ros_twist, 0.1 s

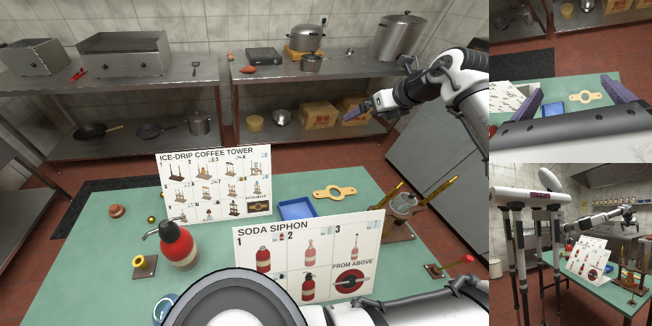R 704 -438 1172, 61 6 -79, 12 -99 2, 110. Base. Head -7 46. Camera 250 -10 1476, 69 -8 -72, -12 -99 0

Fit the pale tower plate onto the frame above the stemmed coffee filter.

twist: {linear: {x: -0.005, y: -0.027, z: -0.227}, angular: {x: -0.26, y: 0.37, z: 0.67}}
gripper: {position: 0.110}
cmd_vel: {linear: {x: 0.000, y: 0.000}, angular: {z: 0.00}}
head: {pan: 0.00, tilt: 0.00}
